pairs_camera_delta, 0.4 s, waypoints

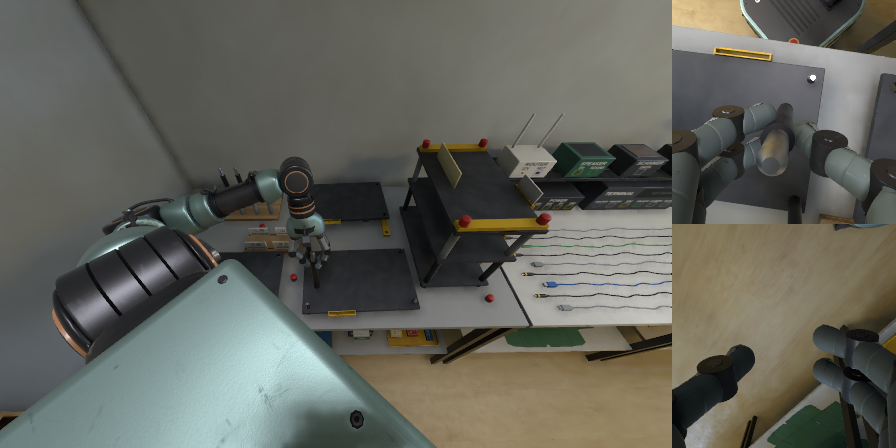R 345 573 473, 17 65 74, -61 -52 60, 36, tips 0 -27 145, 12 26 147, -12 26 147. L -62 99 613, 9 85 52, -99 13 -3, 9, tips 0 13 145, 12 -13 146, -12 -14 146. Base. Head 40 50. Camera 1542, 0 -64 -77

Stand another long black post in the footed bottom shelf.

R: position x=+0 y=+0 z=+0 rotation rx=+0.1 ry=+0.0 rz=+0.0 grip=+1 thumb thumb_x=+0 thumb_y=+0 thumb_z=+0 index index_x=+0 index_y=+1 index_z=+0 middle middle_x=+0 middle_y=+1 middle_z=+0 | L: position x=-24 y=+43 z=-25 rotation rx=-1.2 ry=+11.6 rz=+13.8 grip=-9 thumb thumb_x=+0 thumb_y=-11 thumb_z=-5 index index_x=+0 index_y=+9 index_z=-4 middle middle_x=+0 middle_y=+9 middle_z=-3 | base forward=+0 left=+0 turn_left=+0.0
